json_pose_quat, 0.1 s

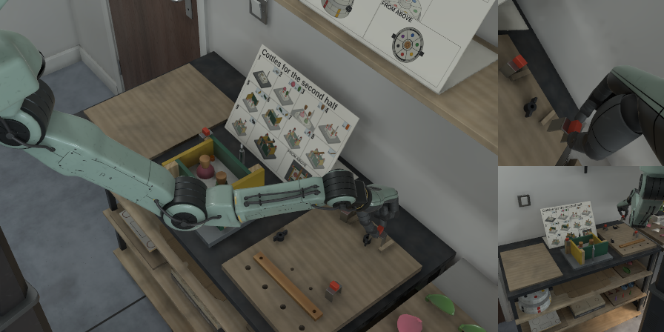R 645 -523 157, 6 -34 -94, 100 6 4, 8, tips 20 36 148, 21 73 150, 8 54 75, -13 52 67. Camera -315 -942 1434, 51 46 -73, 67 -75 0
{"arm": {"position": [0.645, -0.523, 0.157], "rotation": [0.140, 0.675, 0.716, -0.108], "gripper": 0.008, "thumb": [0.020, 0.036, 0.148], "index": [0.021, 0.073, 0.150], "middle": [0.008, 0.054, 0.075], "ring": [-0.013, 0.052, 0.067]}}

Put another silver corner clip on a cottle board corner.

{"arm": {"position": [0.635, -0.493, 0.182], "rotation": [0.135, 0.685, 0.708, -0.109], "gripper": 0.000, "thumb": [0.020, 0.046, 0.146], "index": [0.022, 0.064, 0.148]}}
